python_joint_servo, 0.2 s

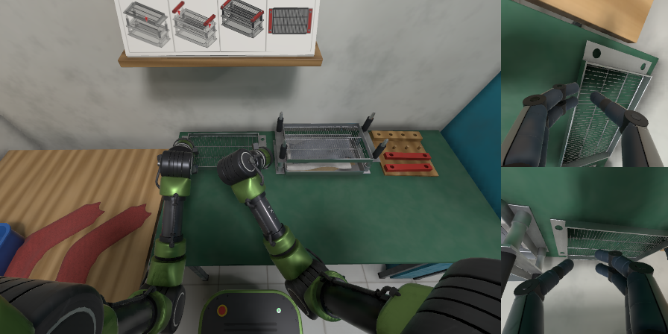R joints -37 12 114 -55 -99 -75, 573 -4 902, 64 14 -75, -25 97 -3, 31, tips 0 -25 145, 12 23 147, -12 23 147. L joints -5 2 120 -13 -63 -167, 586 214 849, 34 5 -94, 93 15 35, 16, tips 0 17 145, 12 -16 147, -12 -16 147. Torso joints 514. Base. Head 0 55. Camera 105 1 1509, 57 0 -82, 0 -100 0
right.servo_j([-0.653, 0.215, 1.985, -0.952, -1.735, -1.308])
right.gripper.move(0.031)
right.move_thumb(0.000, -0.025, 0.145)
right.move_index(0.012, 0.023, 0.147)
right.move_middle(-0.012, 0.023, 0.147)
left.servo_j([-0.081, 0.044, 2.093, -0.232, -1.106, -2.908])
left.gripper.move(0.016)
left.move_thumb(0.000, 0.017, 0.145)
left.move_index(0.012, -0.016, 0.147)
left.move_middle(-0.012, -0.016, 0.147)
torso.move(0.514)
base.move(0.000, 0.000, 0.000)
head.move(-0.001, 0.959)

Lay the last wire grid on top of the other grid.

right.servo_j([-0.586, 0.372, 1.770, -0.885, -1.803, -1.358])
right.move_thumb(0.000, -0.024, 0.145)
left.servo_j([-0.081, 0.057, 2.077, -0.228, -1.130, -2.913])
left.move_thumb(0.000, 0.018, 0.146)
